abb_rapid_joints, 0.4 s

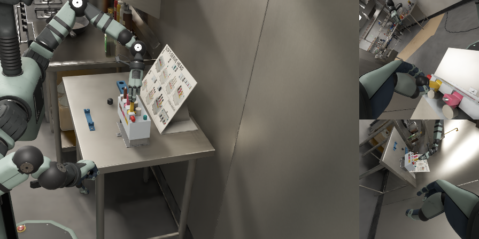R joints 129 104 90 112 83 -42 -139, 342 -383 1118, 34 16 -93, 30 91 27, 28, tips 13 11 104, 13 67 106, 5 37 62, -8 34 55. L joints 147 31 16 101 -4 -52 -91, 468 172 1083, 0 1 -100, 4 100 1, 22, tips 13 -22 104, 20 -57 105, 5 -57 105, -8 -36 47. Torso joints 765. Base. Camera 434 -1265 1954, 14 82 -56, 99 -10 10
T_ROB_R: MoveAbsJ [128.6,104.3,90.2,111.9,83.3,-42.4,-138.9], vmax, fine, tool0;
T_ROB_R: g_MoveTo 28.1;
T_ROB_R: Set_thumb [12.5,11.3,104.4];
T_ROB_R: Set_index [12.7,67.4,105.7];
T_ROB_R: Set_middle [4.8,36.7,62.1];
T_ROB_R: Set_ring [-8.3,33.7,55.3];
T_ROB_L: MoveAbsJ [146.6,30.6,16.1,100.7,-4.0,-52.3,-91.1], vmax, fine, tool0;
T_ROB_L: g_MoveTo 21.7;
T_ROB_L: Set_thumb [13.0,-22.4,104.4];
T_ROB_L: Set_index [19.5,-56.5,104.8];
T_ROB_L: Set_middle [4.8,-56.8,105.5];
T_ROB_L: Set_ring [-8.4,-35.9,47.0];
Set_torso [765.0];
Set_base [0.0,0.0,0.0];

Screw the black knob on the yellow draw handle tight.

T_ROB_R: MoveAbsJ [128.7,104.4,90.2,112.0,83.3,-42.5,-138.9], vmax, fine, tool0;
T_ROB_R: g_MoveTo 28.8;
T_ROB_R: Set_thumb [12.5,10.9,104.4];
T_ROB_R: Set_index [12.7,66.7,105.3];
T_ROB_R: Set_middle [4.8,37.1,61.5];
T_ROB_R: Set_ring [-8.3,33.9,55.1];
T_ROB_L: MoveAbsJ [135.2,16.5,14.5,81.1,-19.4,-84.6,-118.7], vmax, fine, tool0;
T_ROB_L: g_MoveTo 7.5;
T_ROB_L: Set_thumb [11.0,-28.8,103.0];
T_ROB_L: Set_index [19.6,-55.1,104.9];
T_ROB_L: Set_middle [5.3,-52.4,104.1];
T_ROB_L: Set_ring [-8.4,-35.7,47.1];
Set_base [0.1,0.2,0.0];
